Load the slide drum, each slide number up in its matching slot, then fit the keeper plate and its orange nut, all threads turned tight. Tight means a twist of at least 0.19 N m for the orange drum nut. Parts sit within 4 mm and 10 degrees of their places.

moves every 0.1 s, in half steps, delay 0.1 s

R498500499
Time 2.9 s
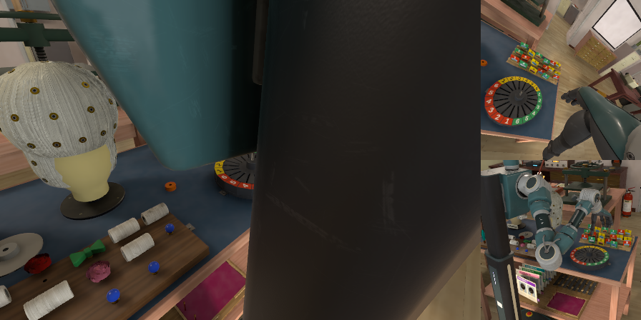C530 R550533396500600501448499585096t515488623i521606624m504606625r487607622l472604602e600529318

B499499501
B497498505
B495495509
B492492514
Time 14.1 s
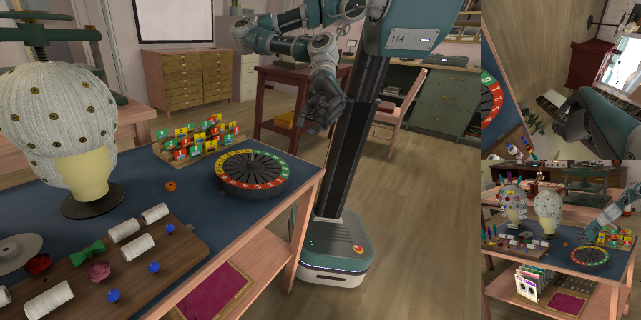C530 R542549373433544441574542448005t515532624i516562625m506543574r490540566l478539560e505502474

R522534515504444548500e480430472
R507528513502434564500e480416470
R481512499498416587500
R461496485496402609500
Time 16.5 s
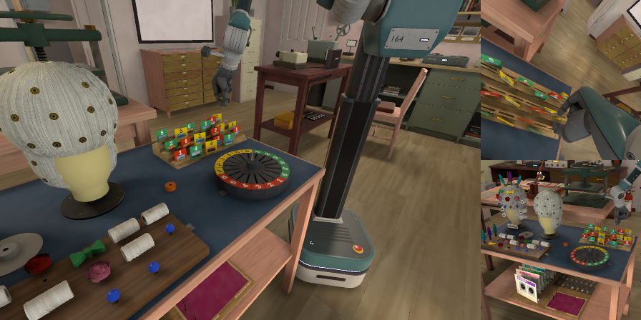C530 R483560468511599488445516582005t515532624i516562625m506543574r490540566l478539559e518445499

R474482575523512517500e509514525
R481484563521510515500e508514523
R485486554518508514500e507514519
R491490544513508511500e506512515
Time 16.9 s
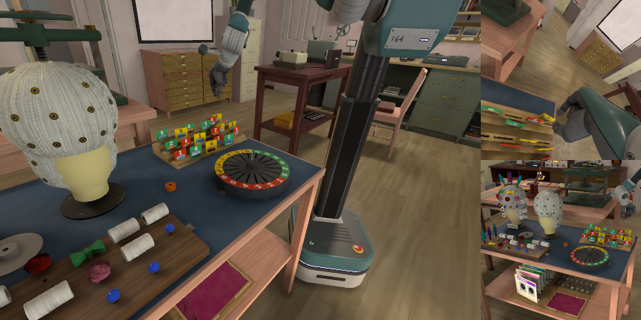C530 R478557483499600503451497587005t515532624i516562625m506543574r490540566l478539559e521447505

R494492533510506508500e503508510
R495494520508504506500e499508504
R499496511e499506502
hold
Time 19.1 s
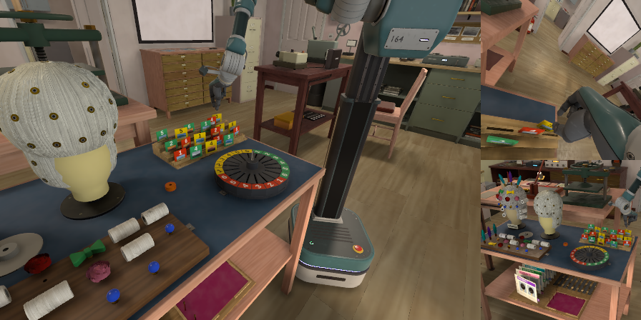C530 R476572489494599509454490588005t515532624i516562625m506543574r490540566l478539559e514458500

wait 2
R504506499
R504514501
R505522503500502500500
R505526503
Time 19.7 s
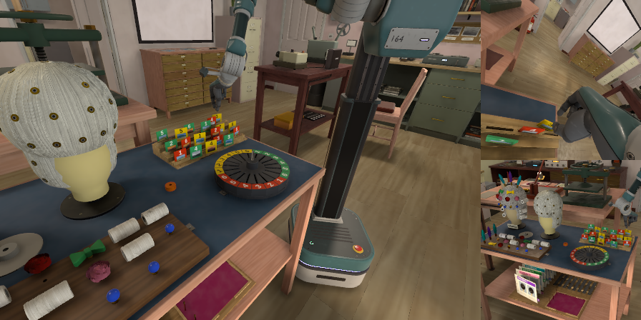C530 R477575489495599509454490588005t515532624i516562625m506543574r490540566l478539559e512459499

R504530501
R504528499
R504522499
R502512499t500502500i500498500
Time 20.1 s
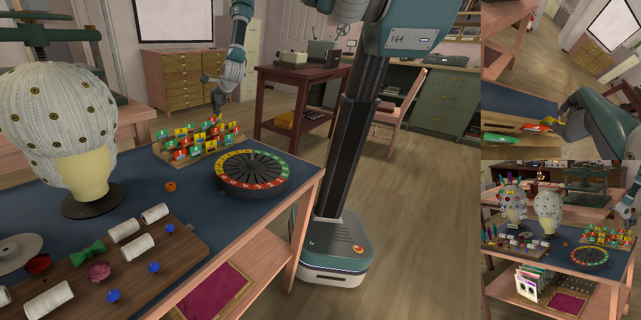C530 R477580489495599509455490589005t515532624i516562625m506543574r490540566l478539559e510463495

R502506499t500504500i501496500
R502504499t500504500
Rt499504500i500496500
Rt500504500i500496500
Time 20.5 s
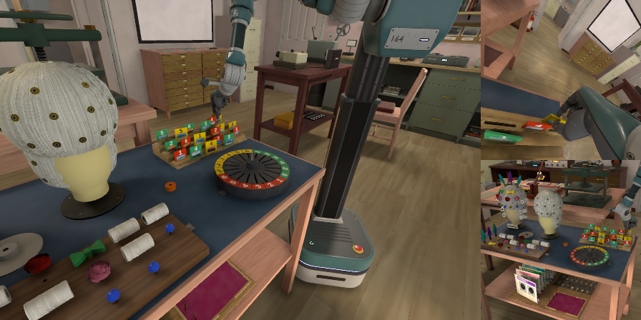C530 R477582489495599509455490589000t515536624i516558625m506543574r490540566l478539559e509463494

Rt500504500i500496500
Rt500504500i500496500
Rt500504500i501496500
Rt500502499i500498499
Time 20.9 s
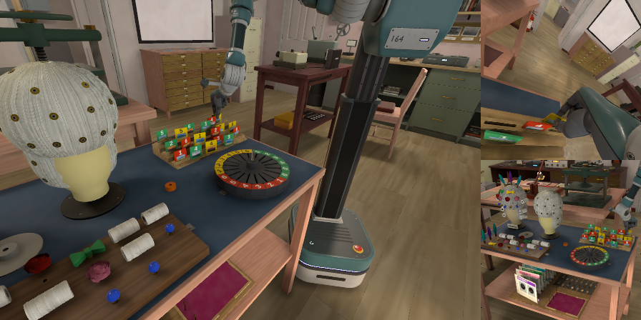C530 R477582489495599509455490589000t515539625i516555626m506543574r490540566l478539559e509463494

R502492499t501506497i501493497m500500498r500500499l500500499
R502482499t501510496i502490496m500500497r500500497l501500497
R502464499i502490496m500500497e514486523
R502444499m500500497r500500497l501501497e523476531
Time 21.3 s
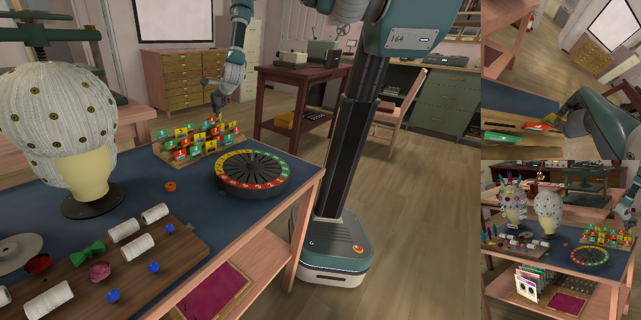C530 R477580489495599509455490589000t515540624i517553625m506543572r490540564l479539558e511461497

R505428488501504502500m500500497r500500497l501501497e527468532
R511424470501512502500t501510497m500500497e520474522
R517436438499522502500m500500497r500500497l500500498e503498503
R524458401499534502500m500500497r500500497l500500498e480524478
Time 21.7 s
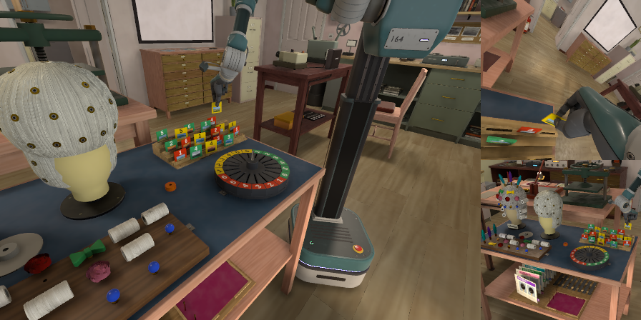C530 R478565485494599509460489591000t515540624i517553625m506543568r490540561l479540555e515456502

R531482376497542505500e460550449
R533500367499544504500m500500497r500501498l500501498e450564426
R535512367499546504500e449570410
R536520369499546504500e456572402
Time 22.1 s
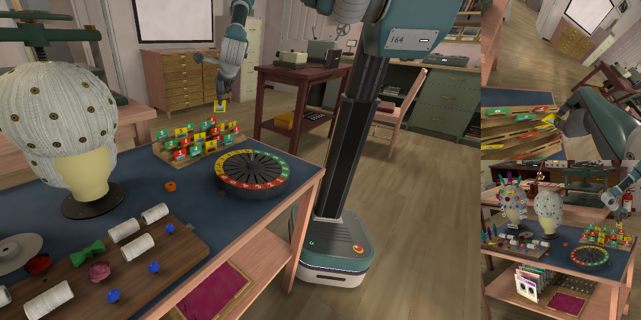C530 R484562460494599510489490599000t515540624i517553625m506544565r490541558l479540552e506468488

R536526371499546504500m500501498r499501499l500501499
R535530373500544506500
R534534377500544506500
R532536380499544504500r500501499
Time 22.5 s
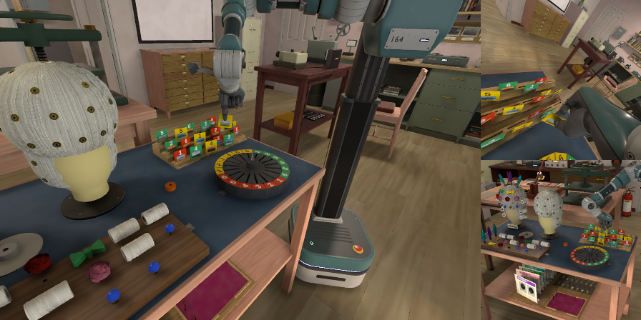C530 R491567433493599512523490597000t515540624i517553625m506545563r490541557l478542551e501482465

R531536390499540504500
R527536406499532504500
R520532435499524504500e511530433
R511526464499514502500
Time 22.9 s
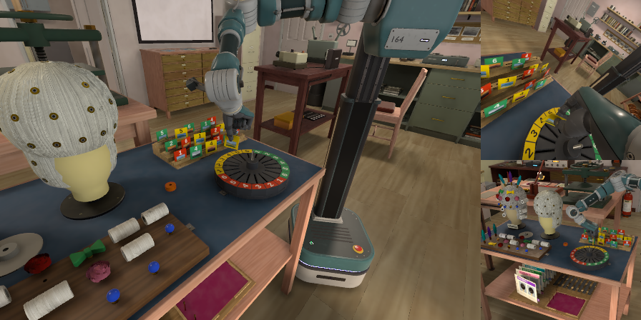C530 R497576410494599514548490587000t515540624i517553625m506545563r490542556l478542551e502491447

R505516486
hold
R502500501500500500500
hold
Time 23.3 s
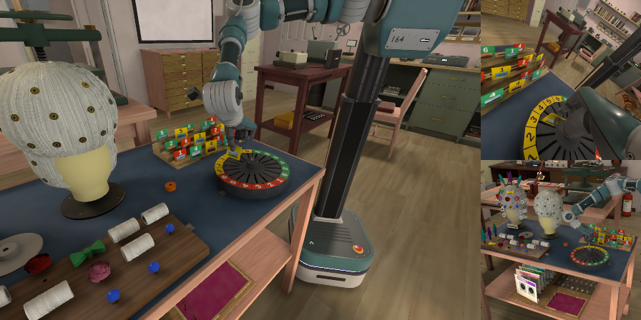C530 R498579407494599514552491585000t515540624i517553625m506545563r490542556l478542551e503493444

hold
hold
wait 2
R502496506
Rt502510496r500501500
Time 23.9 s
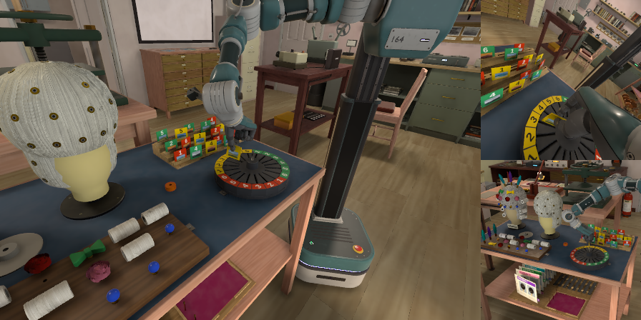C530 R498579407494599515552491585000t515540624i517553625m506545563r490542556l478542551e503492444

R501498504
hold
hold
hold
R503502503
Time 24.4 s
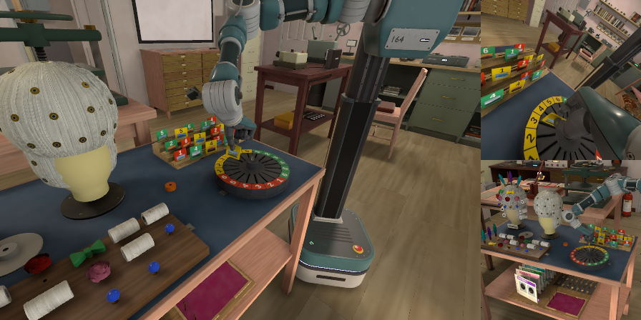C530 R498578407494599515552491585000t516541624i517553625m506545563r490543556l478542551e503492444

R501506504
R501508504499500498500
R501510504
R502510501
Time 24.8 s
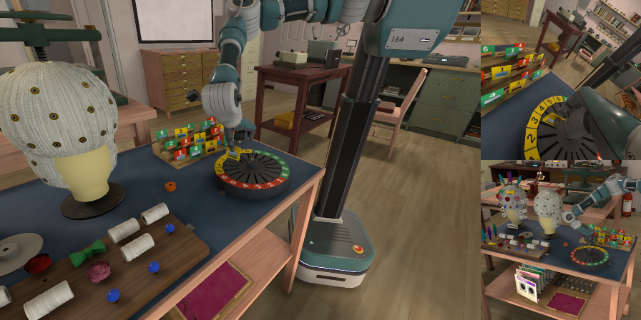C530 R498580408495599515552490585000t516541624i517553625m506545563r490543556l478542551e503493444

R502510501
R504508501
R504508501500500500500
R502508501499500496500
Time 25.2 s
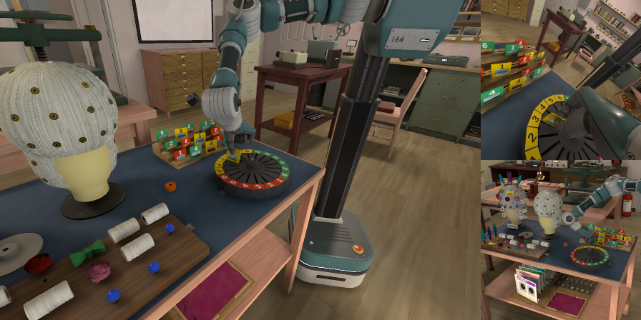C530 R498583408495599515552490585000t516541624i517553625m506545563r490543556l478542551e504494443

R501510502498500492500
R499510502496500493500
R497510505496500493500
R497508505496500491500
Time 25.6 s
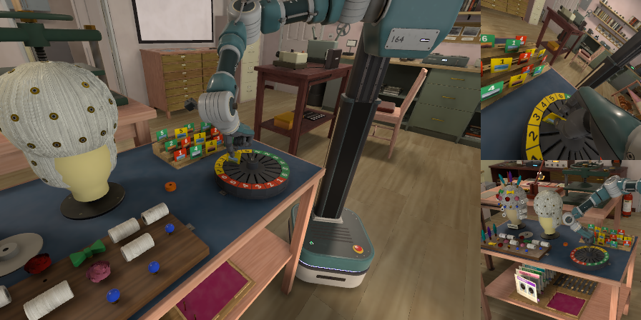C530 R497585408500599513552489585000t516541624i517553625m506545563r490543556l478542551e504495443

R497508503496500491500
R497508503496500493500
R499510504
R501510504
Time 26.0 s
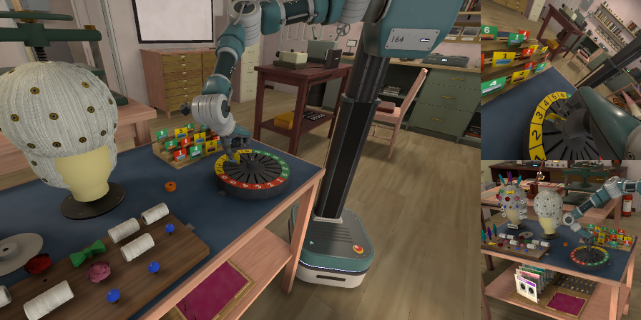C530 R497587408506599510551488585000t516541624i517553625m506545563r490543556l478542551e504496442

R503508503
R502508501
hold
hold
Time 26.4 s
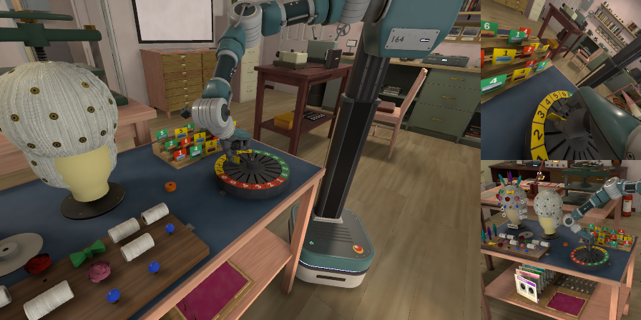C530 R497589408506599510551488585000t515541624i517554625m506545563r490543556l478542551e505497442

Rt502509497
Rt501504499i500496499
R501498502t500499500i500501500
R502496501
R502496501t500498500i500501500
R502490501t500498500i500502500
R501480504t501497500i500503500
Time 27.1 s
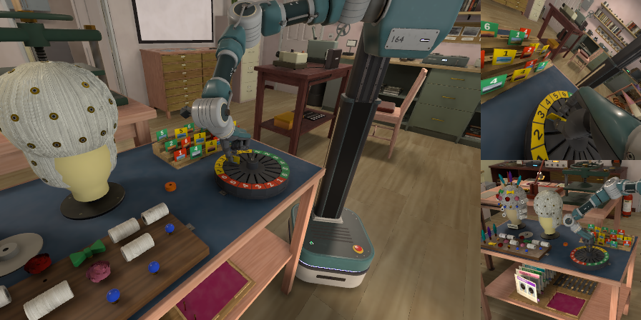C530 R497588408505599510551488585000t515538624i517555625m506545563r490543556l478542551e504497442

R499466513500494500500t500495500i499505500m500498503r500498504l500500502
R495456526500486500500i499505500m500499507r500499503l500499503
R484454556500472500500t500496500m500500505r500497504l501498506
R472458584500460500500m500500503r500499505
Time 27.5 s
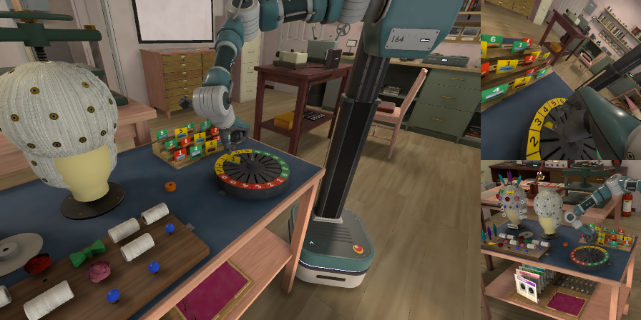C530 R495580414504599511541489590004t515533624i516561625m506543568r490541559l478541554e502491450

R465464604500450500500m500500502l500500503
R463470611500446500500m500500502r500500504l500500502
R464474613500444500500m500500502l500500502
R464480613501444502500t500499501m500500502r500500502l501499502
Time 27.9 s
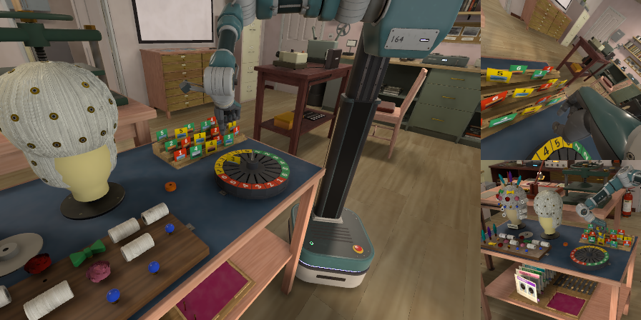C530 R486574437500599511504489599005t515532624i516561625m507543570r490540565l478540558e501480469

R464484613501444502500m500500502
R462488614501444502500m500500502e523440581
R462492614500444500500m500500502e529442577
R464496609500446500500m500500502e530446567
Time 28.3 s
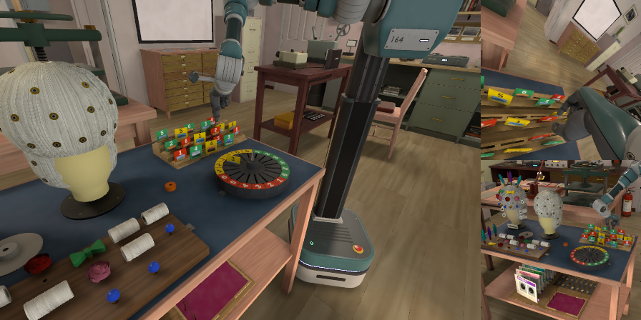C530 R477572461495599510463489592006t515531625i516561625m507543573r490540566l479539559e506467487

R471504593500454500500
R478512572501464502500
R487516545501476502500
R493516522500488500500
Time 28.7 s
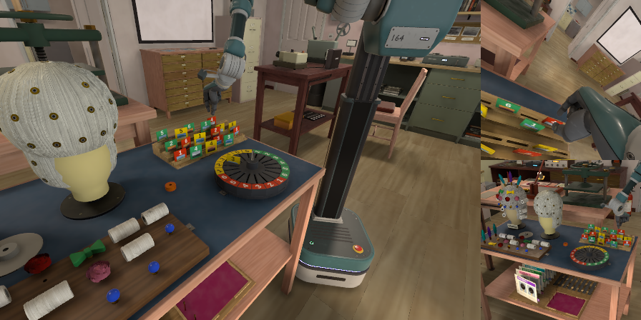C530 R472574477493599508439489579006t515531625i516561625m507543574r490540566l479539559e510459493

R498510507500496500500
hold
hold
hold
hold
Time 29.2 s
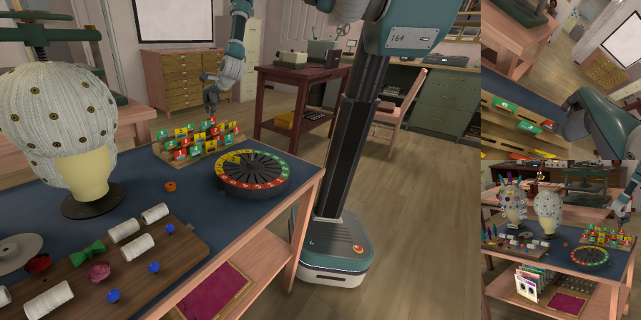C530 R471575478493599508438489577006t515531625i516561625m507543574r490540566l479539559e509460493

hold
hold
R501500498
hold
R501500498
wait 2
R501506498
R503514497
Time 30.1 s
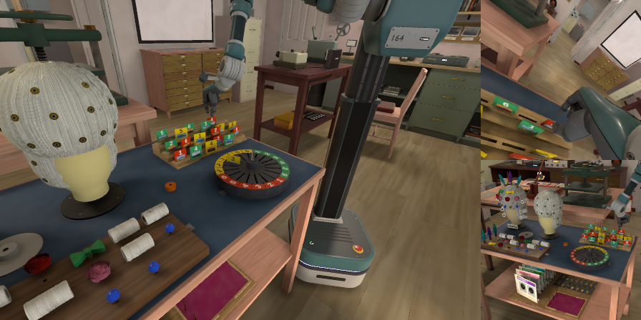C530 R471575478493599508438489578006t515531625i516561625m507543574r490540566l479539559e509460492

R504522499
R502526499
R502522499501500502500
R502512499t500504499i500498500
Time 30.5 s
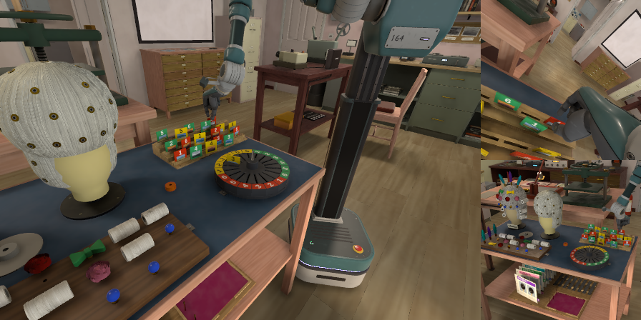C530 R471581478493599508438489577006t515531625i516561625m507543574r490540566l479539559e507463489

R502506499t500506499i500496500
R502502499t500506500i500496500
Ri500496500
R502500499t500503500i501495500
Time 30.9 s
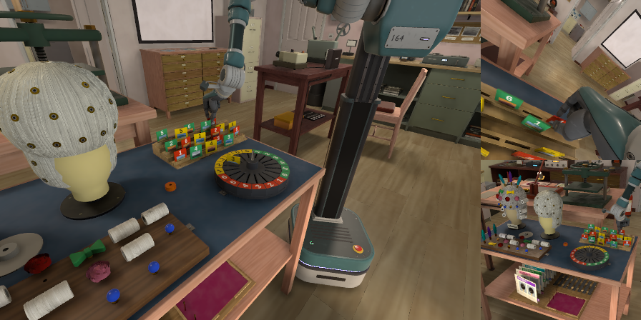C530 R471582477492599508438489577000t515537624i516558625m507543574r490540566l479539559e507464488

Rt500504500
Rt500505500i501495500
Rt500502500i500497500
Rt500503498i500495498
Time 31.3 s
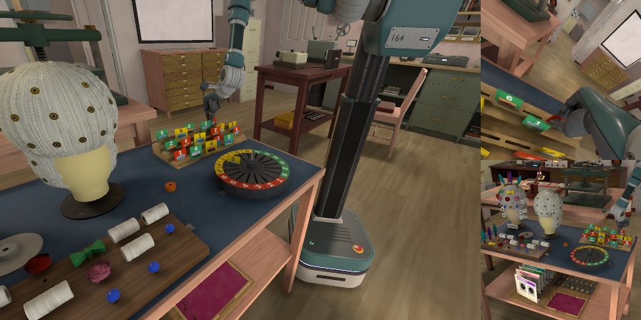C530 R471582477492599508438489577000t515540625i517555626m507543574r490540566l479539559e507464488

Rt500508497i501491496m500500497r500500497l500500498
Rt501511495i502489495
Ri502490496m500500497l501500497
Rt502511496m500500497r500500497
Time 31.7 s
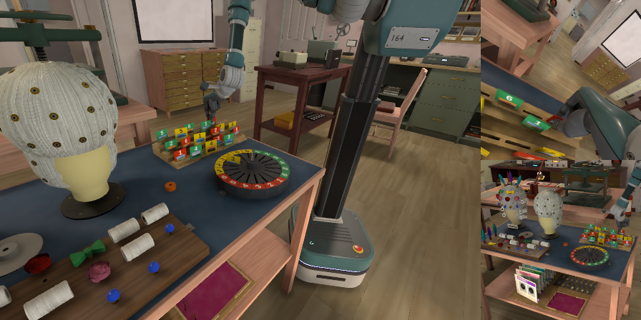C530 R471582477492599508438489577000t515540624i516553625m507543571r490540563l479539558e506464488

Rm500500497l501501498
R502496499m500500497r500500497l500500498
R502488499m500500497r500500497l500500498
R502476499
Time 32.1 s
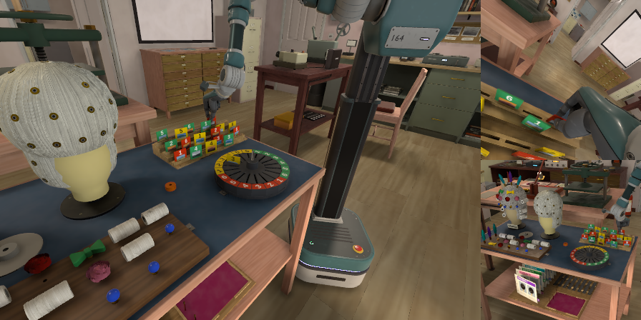C530 R471582477492599508438489577000t515540624i517553625m507543568r490540560l479540555e507464489

R502456499m500500497r500501497l500501498e515480527
R503438497500498500500e525470539
R508426483500496500500
R518424464498494501500m500501498r499501499l500501498
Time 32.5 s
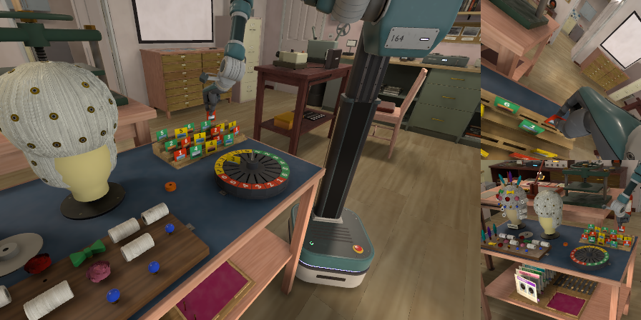C530 R471571477492599508437489577000t515540624i517553625m507543565r491541557l479540553e512457496

R530438432499490502500
R539456405499486502500
R545474389497482503500m500501499r500501499l500501499e482526478
R548486384496480501500e475540467
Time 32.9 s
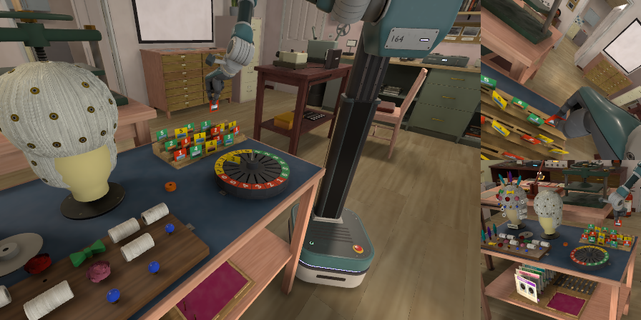C530 R478559461490599506431489572000t515540624i517553625m507544563r490542557l478541551e512456496

R548494384496482501500e468546457
R548502384497482503500e464552443
R548508384495482503500
R548514384496482501500
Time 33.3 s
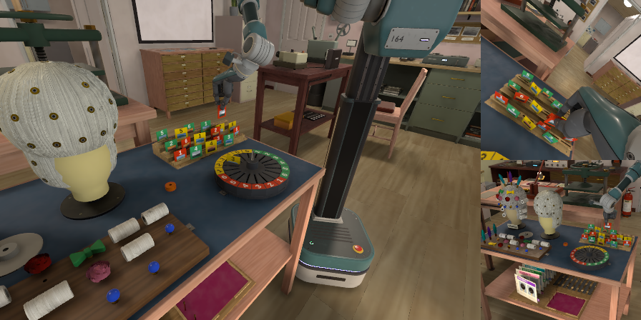C530 R488559437488599502422489561000t515540624i517553625m507545563r490542556l478542551e505467484

R549516386496480501500
R547520388496480501500
R548526390494482502500
R546530391494482502500
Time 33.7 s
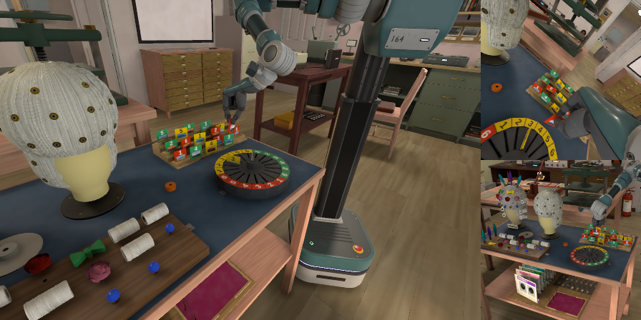C530 R497562412487599498414490550000t515540624i517553625m507545563r490542556l478542551e501481466

R545536395497482503500
R542542402497484503500
R535548422496488501500e514546428
R525550446496490499500
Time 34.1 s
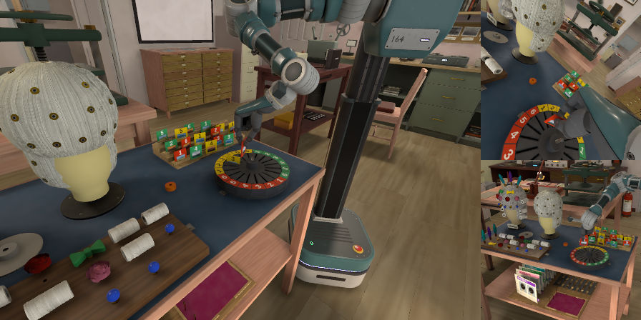C530 R506571389487599494409490540000t515540624i517553625m507545563r490542556l478542551e503495448

R514542474
R505530497
R501514504
hold
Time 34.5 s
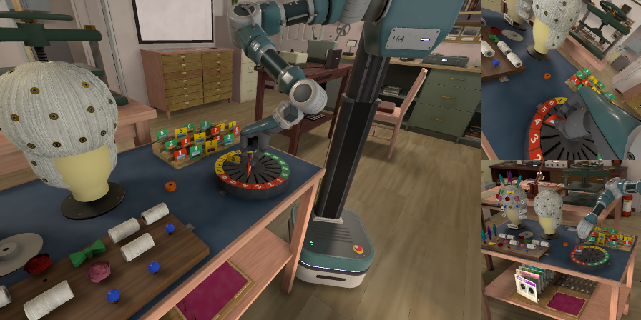C530 R508579384487599492407491537000t515540624i517553625m507545563r490542556l478542551e504498444

hold
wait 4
R503498503
hold
hold
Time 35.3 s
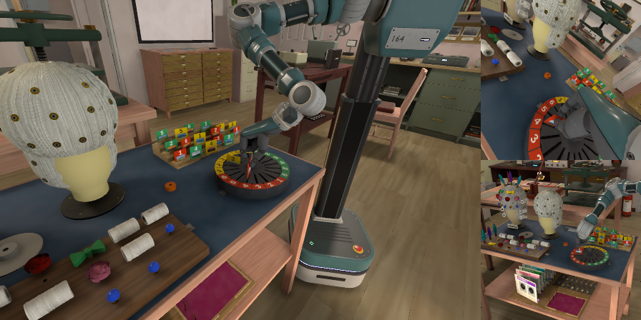C530 R509579384487599492407491537000t515540624i517553625m507545563r490542556l478542551e504498444

hold
R501500502501500502500
R501504504503502503500
R503508503503502503500
R502510501
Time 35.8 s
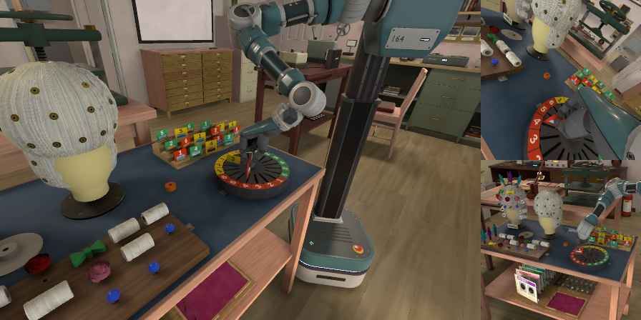C530 R509580385486599493408490537000t515540624i517553625m507545563r490542556l478542551e505499443

R501508502
R502508506
R503508503502500499500
R502510499506500498500
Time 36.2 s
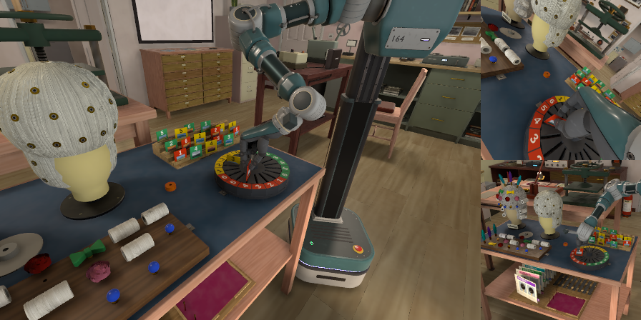C530 R508582385485599493408489538000t515540624i517553625m507545563r490542556l478542551e505500442

R501510498510500499500
R501510496510500499500
R501508496508500498500
R501508496508500498500
